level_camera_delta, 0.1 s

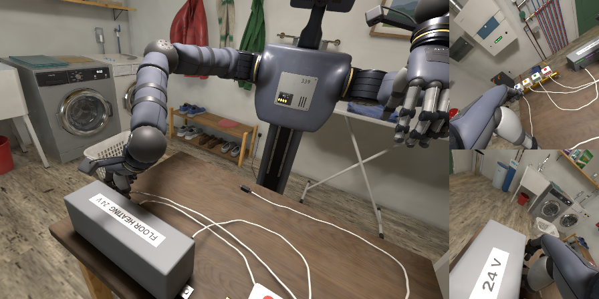R -227 407 417, -6 100 -4, -74 -1 67, 32, tips 15 23 124, 24 70 125, 6 70 125, -10 40 65, -22 39 58. L 326 119 360, 0 100 0, 37 0 93, 96, tips 15 12 123, 21 -106 124, 4 -106 125, -13 -107 122, -28 -104 102. Base. Camera 459, 6 50 87, 99 -11 0

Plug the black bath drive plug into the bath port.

R500500500500500500497t500501500i500498501m500499500r500500500l500500502 L500500500 B500500500
